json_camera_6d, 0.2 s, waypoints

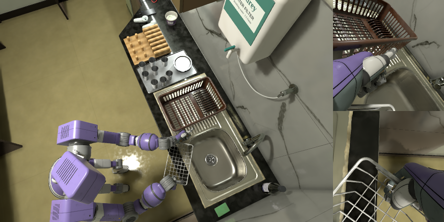R 58 446 1356, 21 -34 92, -4 94 35, 0, tips 17 51 119, 23 65 124, 4 55 126, -12 60 121. L 179 198 1374, 87 42 25, -19 77 -61, 0, tips 68 -93 80, 22 -39 60, 5 -38 52, -12 -36 49. Base. Camera 2293, -2 -35 -94
{"right": {"position": [0.058, 0.446, 1.356], "rotation": [0.976, 0.109, -0.186, -0.037, 0.935, 0.351], "gripper": 0.000, "thumb": [0.017, 0.051, 0.119], "index": [0.023, 0.065, 0.124], "middle": [0.004, 0.055, 0.126], "ring": [-0.012, 0.060, 0.121]}, "left": {"position": [0.179, 0.198, 1.374], "rotation": [0.448, -0.483, -0.752, -0.190, 0.771, -0.608], "gripper": 0.000, "thumb": [0.068, -0.093, 0.080], "index": [0.022, -0.039, 0.060], "middle": [0.005, -0.038, 0.052], "ring": [-0.012, -0.036, 0.049]}, "base": [0.000, 0.000, 0.000]}

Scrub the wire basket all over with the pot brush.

{"right": {"position": [0.058, 0.443, 1.356], "rotation": [0.974, 0.116, -0.193, -0.044, 0.938, 0.344], "gripper": 0.000, "thumb": [0.019, 0.062, 0.114], "index": [0.021, 0.047, 0.117], "middle": [0.005, 0.044, 0.121], "ring": [-0.011, 0.057, 0.121]}, "left": {"position": [0.181, 0.195, 1.378], "rotation": [0.444, -0.493, -0.748, -0.187, 0.765, -0.616], "gripper": 0.000, "thumb": [0.064, -0.096, 0.080], "index": [0.022, -0.043, 0.057], "middle": [0.005, -0.042, 0.053], "ring": [-0.012, -0.038, 0.047]}, "base": [0.001, 0.000, 0.000]}
